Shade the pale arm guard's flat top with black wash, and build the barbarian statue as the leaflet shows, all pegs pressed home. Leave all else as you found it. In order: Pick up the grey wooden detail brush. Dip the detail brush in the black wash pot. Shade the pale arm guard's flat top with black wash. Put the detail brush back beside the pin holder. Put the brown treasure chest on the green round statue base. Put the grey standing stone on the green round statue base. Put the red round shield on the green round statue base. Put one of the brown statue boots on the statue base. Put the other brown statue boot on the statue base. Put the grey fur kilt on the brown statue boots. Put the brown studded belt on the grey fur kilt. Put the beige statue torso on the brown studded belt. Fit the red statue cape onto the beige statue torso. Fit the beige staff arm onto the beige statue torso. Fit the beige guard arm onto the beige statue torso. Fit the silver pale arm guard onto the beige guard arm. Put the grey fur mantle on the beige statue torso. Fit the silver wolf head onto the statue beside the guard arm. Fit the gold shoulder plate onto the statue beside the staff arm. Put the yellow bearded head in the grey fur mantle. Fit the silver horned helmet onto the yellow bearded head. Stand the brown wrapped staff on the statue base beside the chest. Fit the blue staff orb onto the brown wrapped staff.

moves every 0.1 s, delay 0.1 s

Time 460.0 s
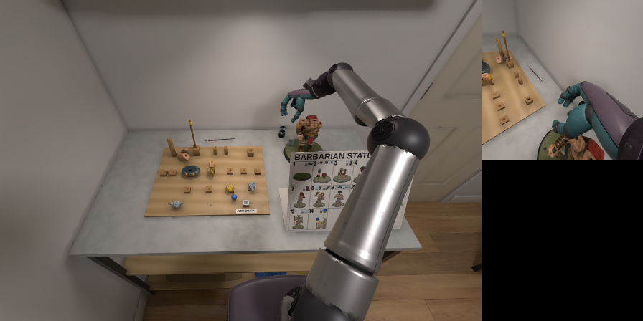C548 R537632428483597483436502577036t515521624i524572625m506573625r490540566l479539559e570572330

R445506490504477491500
R446506491505477492500
R446507490506477492500
R446506490506477493500
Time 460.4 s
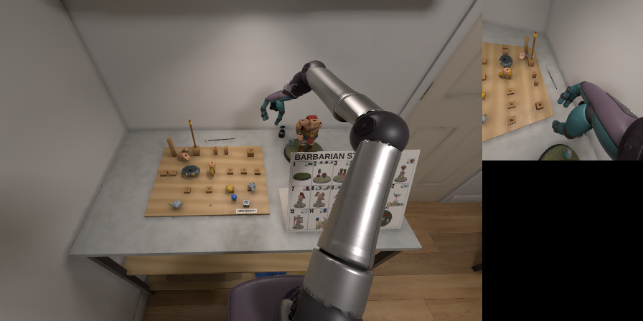C548 R521634425495599485420505560036t515521624i524572625m506573625r490540566l479539559e562572333

R446506490507477493500e477504511
R447506490507477493500
R447507490508477494500
R448507490508477494500
